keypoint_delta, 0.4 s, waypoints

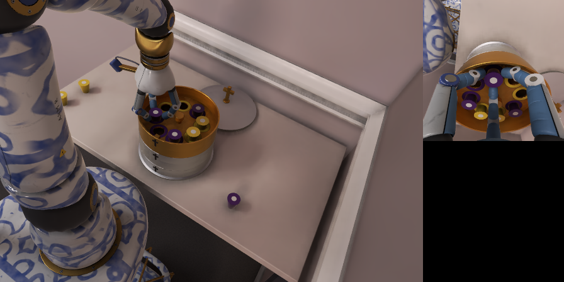R -67 529 517, 0 100 0, 67 0 74, 32, tips 0 -24 146, 21 12 147, -21 12 146. Base. Camera 664, 11 77 63, 99 -14 0

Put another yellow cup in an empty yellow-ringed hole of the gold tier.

R500494500496499496503499503t500498500i503501500m498502500 B500500500
